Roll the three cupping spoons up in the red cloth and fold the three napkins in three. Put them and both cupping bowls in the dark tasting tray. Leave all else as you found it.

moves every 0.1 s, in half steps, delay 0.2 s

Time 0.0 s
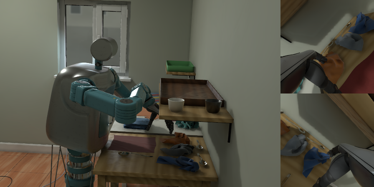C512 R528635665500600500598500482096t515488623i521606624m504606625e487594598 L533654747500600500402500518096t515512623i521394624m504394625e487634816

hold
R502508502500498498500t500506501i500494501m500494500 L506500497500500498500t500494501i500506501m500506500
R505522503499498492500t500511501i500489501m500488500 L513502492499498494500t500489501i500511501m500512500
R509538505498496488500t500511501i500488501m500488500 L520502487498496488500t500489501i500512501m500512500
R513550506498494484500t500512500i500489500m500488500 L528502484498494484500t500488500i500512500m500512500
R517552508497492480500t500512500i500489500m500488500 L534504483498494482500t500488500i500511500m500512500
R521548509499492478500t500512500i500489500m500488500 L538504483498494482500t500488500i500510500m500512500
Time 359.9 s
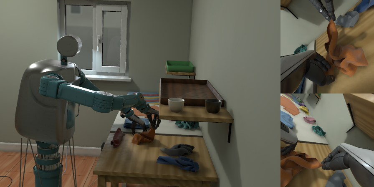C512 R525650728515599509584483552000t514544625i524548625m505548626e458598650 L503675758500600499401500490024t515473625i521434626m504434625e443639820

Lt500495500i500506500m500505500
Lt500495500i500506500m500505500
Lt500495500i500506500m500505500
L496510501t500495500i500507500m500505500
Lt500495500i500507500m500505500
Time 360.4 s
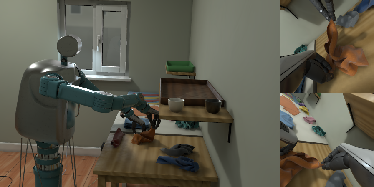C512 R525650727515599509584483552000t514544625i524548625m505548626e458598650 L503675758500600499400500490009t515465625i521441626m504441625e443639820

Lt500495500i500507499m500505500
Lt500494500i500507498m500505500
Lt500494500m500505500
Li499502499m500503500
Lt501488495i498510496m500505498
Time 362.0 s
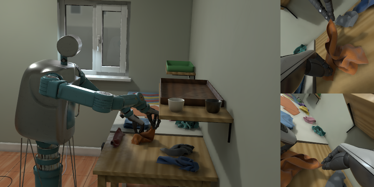C512 R525650727515599509584483552000t514544625i524548625m505548626e458598650 L502675758500600499400499490000t514455625i522451625m505453625e442639820

hold
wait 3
L498496500502502500500t504474489
L496490503502504500500t503476489i497518491m500508496
L498480502502508500500t503476489i497517492m499507496
L498474502502512500500t503476490
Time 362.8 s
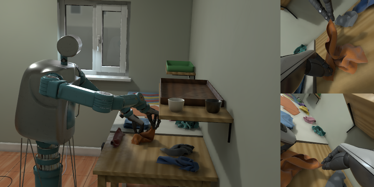C512 R525650728515599509584483552000t514544625i524548625m505548626e458598650 L501675758500600500400500491000t514455625i522451625m505453625e442639820

L500470502500518498500i498516492
L501470504500524498500t504478491i498516493m502506497
L501470508500526498500
L501472508500524498500t503503500i500499500m501497501
L501476506499520496500
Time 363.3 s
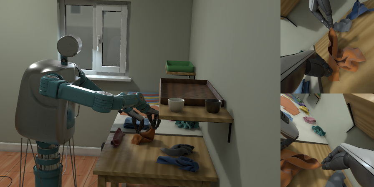C512 R525650728515599509584483552000t514544625i524548625m505548626e458598650 L501668759501600501400501506000t513454625i521450625m503453625e443636824

L501484506500514498500
L500492502500508500500t501499499
Lt501497499i501499500m500499500
L500500500
Lt502497499i501498501
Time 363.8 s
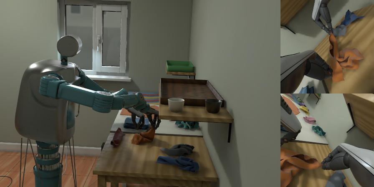C512 R525650728515599509584483552000t514544625i524548625m505548626e458598650 L501663760503600500402503520000t513459625i521452625m504450625e443633829

Lt502498499i500497501
hold
Lt501497499i500499500m500501500
Li500500499
hold
Lt501498499i501498500
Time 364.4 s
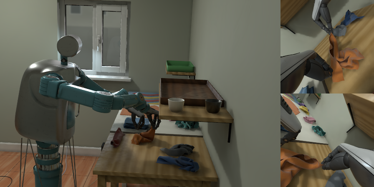C512 R525650728515599509584483552000t514544625i524548625m505548626e458598650 L501663760503600500402503520000t513459624i521451625m504450625e443633829

hold
hold
Lt501497499
Lt501496499
hold
hold
Lt501497499
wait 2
L502504498t501503500i502492502m500495500
L503508495500496500500t501514501i502482503m500487501
L505512493498494502500t501522500i502473502m499478500
L505514493498494502500t501519500i500477501m500482500
L505514493500494502500i499486498m501488499
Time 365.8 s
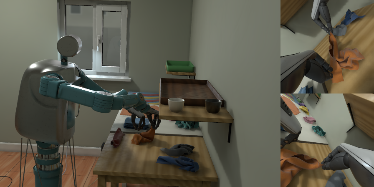C512 R525650728515599509584483552000t514544625i524548625m505548626e458598650 L502664760503600500402503519002t513463624i523447626m504445626e443633828

L505516493500492502500i498495498
L505516495500492502500
L503516495500494502500i499500499
L502516498t501499500
L502516498i499501499
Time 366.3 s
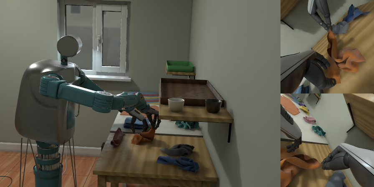C512 R525650727515599508584483552000t514544625i524548625m505548626e458598650 L503668758500600500401500512042t514482624i522425626m504425625e444635825

L502516498
L502516498
L502514500
L500510500
hold
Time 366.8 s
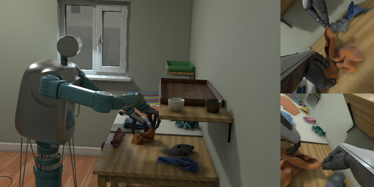C512 R525650728515599509584483552000t514544625i524548625m505548626e458598650 L503672757500600500401500511041t515481624i521426625m504425625e443636823

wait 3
L500502500
L500508500
L500514500
L500516500
L500514500
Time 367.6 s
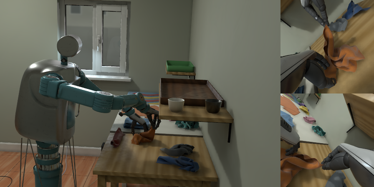C512 R525650728515599509584483552000t514544625i524548625m505548626e458598650 L503674757500600500401500511041t515481624i521426625m504425625e442637823

L498514500i501499501
Lm500499501
L498512500
L498510500m499499501
Lt500499500i501498501m499498501
hold
L498510500i500497501
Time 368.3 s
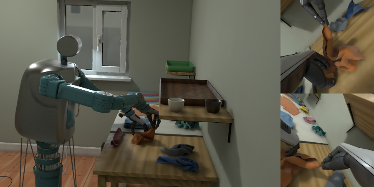C512 R525650728515599509584483552000t514544625i524548625m505548626e458598650 L504675757501600500401501511040t515482624i521427625m504426625e442638823

Lm500498501
L498510500
Li501497500
hold
Li501497500
Lm501498501
hold
L498510500500500502500m500497501
L498508500500500500500i500498500m500497501
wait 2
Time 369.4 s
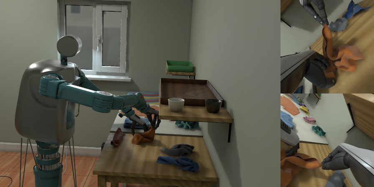C512 R525650728515599509584483552000t514544625i524548625m505548626e458598650 L504675757501600500401501511040t515481624i522425625m504426625e442638823

L498510500
Li499500500
Lt500501500
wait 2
L500510500t500496500i500505500m500504500
L502508500m500505500
Li500505500m500505500
L502508502t500496500i500505500m500505500
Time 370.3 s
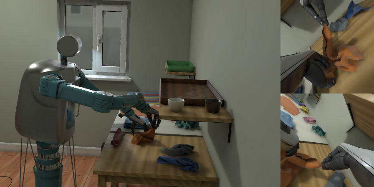C512 R525650727515599509584483552000t514544625i524548625m505548626e458598650 L504675757502600500401502511039t515480624i521426625m504427625e442638823

L502510502t500496500i500505500m500505500
L502510502t500496500i500505500m500505500
L502510500t500495500i500505500m500505500
L502510500t500495500i500505500m500505500
L502510502t500495500i500505500m500505500
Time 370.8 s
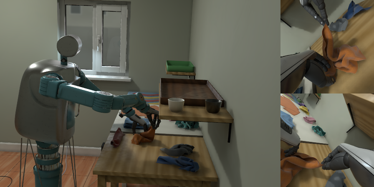C512 R525650727515599509584483552000t514544625i524548625m505548626e458598650 L505675757502600499401502511028t515477624i521433625m504435625e442637823

L502510502t500494500i500505500m500505500
L502508502t500494500i500506500m500505500
L502510500t500494500i500506500m500505500
L502510500t500494500i500506500m500505500
L502510502t500494500i500506500m500505500
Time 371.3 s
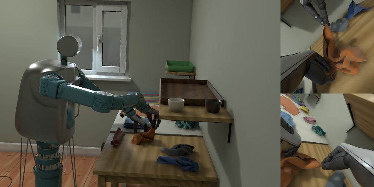C512 R525650727515599509584483552000t514544625i524548625m505548626e458598650 L506675757502600499401502511013t515470625i521440626m504443625e442637823

L502510502t500493500i500506500m500505500
Lt500493499i500507499m500505500
Lt500493499i500507498m500505500
Lt500492500m500503500
Lt501489497i500506498m500502499
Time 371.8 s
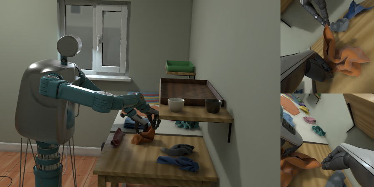C512 R525650727515599509584483552000t514544625i524548625m505548626e458598650 L507675757502600499401502511001t515464625i521447626m504449626e443637822

Lt502480493i499511496m500506497
Lt503474488i498517493m501509495
L498510502t503474489
hold
hold
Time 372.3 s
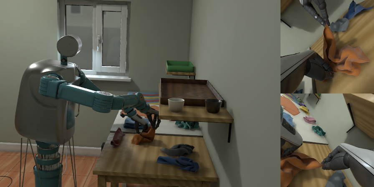C512 R525650727515599509584483552000t514544625i524548625m505548626e458598650 L507675757502600499401502511000t515463626i521450625m504451625e443637822

L500494502
L498486502502502502500
L501476504502506500500
L499470504500510498500
L499466506500516498500
L499466508500520498500
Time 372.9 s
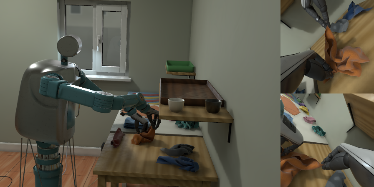C512 R525650728515599509584483552000t514544625i524548625m505548626e458598650 L506672757501600500401501513000t515462625i521451625m505451625e444636823

L500466512499522496500
L498468512497524496500
L498474512498520498500
L499480510500514500500
L499490504
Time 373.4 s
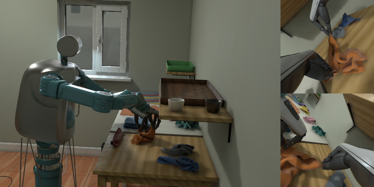C512 R525650728515599509584483552000t514544625i524548625m505548626e458598650 L506663759504600499405504530000t515462625i521451625m505451625e444632829

L498496502500502500500
hold
hold
hold
hold
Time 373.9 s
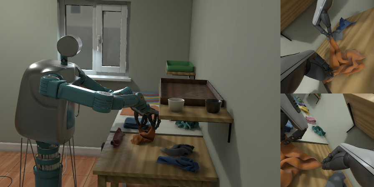C512 R525650727515599509584483552000t514544625i524548625m505548626e458598650 L506660761504600498407505536000t515462625i521451625m505451625e444630832

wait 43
R494492497500504500500 L500490502500506498500
R485482492500508500500 L501478504500512498500
R478472487500514500500 L499466506498518498500
R474466485500516500500 L499458508498522498500
R472462486500518500500 L499452508498524498500
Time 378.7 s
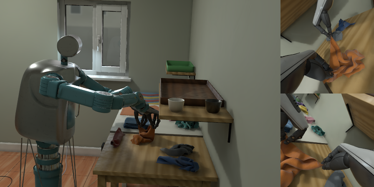C512 R524649727515599508585483549000t514544625i524548625m505548626e458597649 L506659761505600498409505540000t515462625i522451625m505451625e444629833

R472462486500520500500 L497450508498524498500
R472462488500520500500 L497450506498524498500
R472460490500518500500 L499452506500524498500
R474460489500518502500 L499450504500524498500
R475462491500518502500e502474498 L499450504498522500500
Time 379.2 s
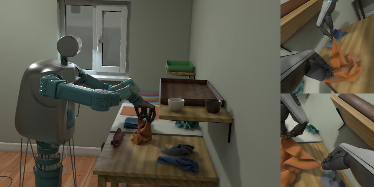C512 R517639723517598506592482534000t514544625i524548625m505548626e456594644 L505646763506600495419508558000t515462625i522451625m505451625e445622838

R475460493500516500500 L499450504498518500500e511468509
R477460493500516500500 L499450504500516500500
R477460493500518500500 L499450504500516500500
R477462495498518502500 L498450502498518500500
R477460495498516502500 L498450502498518500500
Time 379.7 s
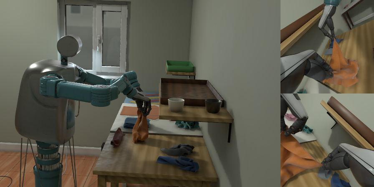C512 R511630721517598504596482521000t514544625i524548625m505548626e456588643 L505634764507600493430509571000t514462625i522451625m505451625e448615840

R479460497500516500500 L498450502500516500500
R481460497500516500500 L498450502500516500500
R481462497498516500500 L498452502500516500500
R484466498498514500500 L500458502500514500500
R488472500500512500500 L500464500498512500500
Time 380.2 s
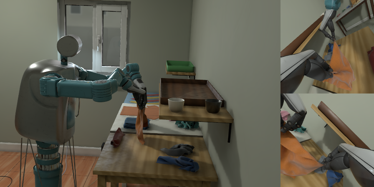C512 R504618719517598501598482504000t514544625i524548625m505548626e457583645 L504620765505600492443510582000t514462625i521452625m505450625e451608840

R492478499500510500500 L500474500500510500500
R492484501500508500500 L498482500500506500500
L500488500
L500496500
hold
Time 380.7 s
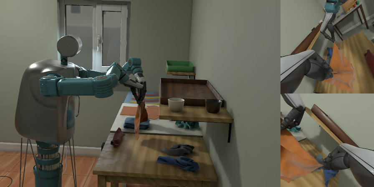C512 R501611719518598499598482495000t514544625i524548625m505548626e458578648 L504612765505599491452510587000t514462625i521452625m505450625e454604838

hold
hold
hold
hold
hold
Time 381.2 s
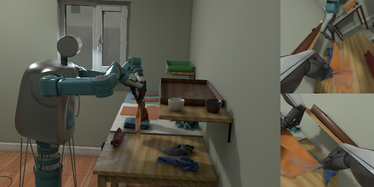C512 R501611719518598499598482494000t514544625i524548625m505548626e458578648 L504611765505599491452510587000t514462625i521452625m505450625e454604838

hold
hold
hold
hold
hold
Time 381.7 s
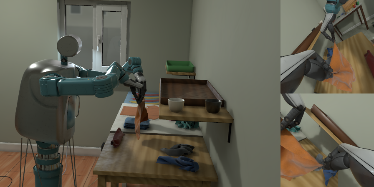C512 R501611719518598499598482494000t514544625i524548625m505548626e458578648 L504611765505599491452510587000t514462625i521452625m505450625e454604838

hold
hold
hold
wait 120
R501498496 L502502502500500498500
R505498493 L504506501498498498500
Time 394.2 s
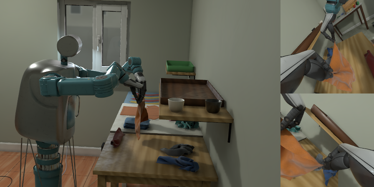C512 R501611719518598499598482494000t514544625i524548625m505548626e458578648 L504611765505599491452510587000t514462625i521452625m505450625e454604838

R505498491e494490489 L505508503
R505500489e494492489 L506508503498496498500
R505498489e497500492 L506508503
R505500491e497502490 L504508501498496498500
R505500491e497500492 L506508503
